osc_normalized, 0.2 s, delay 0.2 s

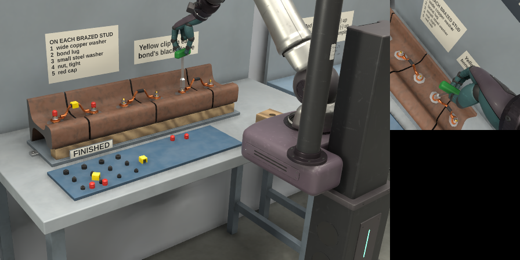R 683 -49 1048, -2 -1 -100, 95 33 -2, 14, tips 15 33 124, 23 62 125, 6 62 125, -10 43 56, -22 42 51. Base. Camera -711 1003 1539, 71 -57 -41, -61 -79 4

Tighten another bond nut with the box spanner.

[0.003, -0.003, -0.045, 0.005, 0.003, -0.146, 1.00, 0.000, 0.000, 0.000, 0.000, 0.000, 0.000, 0.000, 0.000, 0.000, 0.000, 0.000, 0.000, 0.000, 0.000, 0.000, 0.000, 0.000, 0.000]
